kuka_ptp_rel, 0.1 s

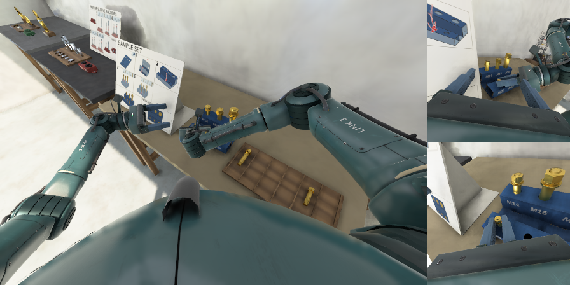R joints 77 10 -115 90 14 -75 113, 564 -4 55, 86 -3 -51, -4 -100 -1, 14. L joints 38 23 -24 60 -62 74 -89, 571 106 130, 15 -99 -6, -99 -15 0, 98. Torso joints 401. Base. Head -9 52. Camera 104 -11 522, 61 -9 -78, -15 -99 0

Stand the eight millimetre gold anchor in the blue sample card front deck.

R: PTP_REL {A1 -0.25, A2 -0.10, A3 -0.05, A4 -0.34, A5 -0.17, A6 0.16, A7 0.04}
R: GRIP(9.3)
L: PTP_REL {A1 0.04, A2 -0.03, A3 0.00, A4 -0.13, A5 0.01, A6 0.05, A7 -0.05}
